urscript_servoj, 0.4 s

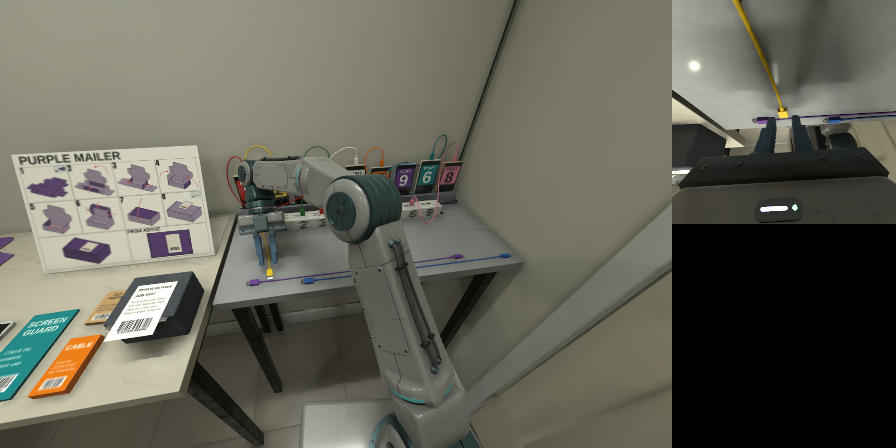R joints -18 37 27 72 5 106 34, 416 309 35, -60 -11 -79, 18 -98 0, 22. Torso joints 220. Head -2 38. Camera 10 147 464, 79 -3 -61, -3 -100 0
servoj([-0.3215, 0.6500, 0.4681, 1.2646, 0.0796, 1.8447, 0.6016])
rq_move(204)
set_torso([0.220])
set_head([-0.0332, 0.6605])

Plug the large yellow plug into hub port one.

servoj([-0.3297, 0.6123, 0.4786, 1.3409, 0.0393, 1.7768, 0.5546])
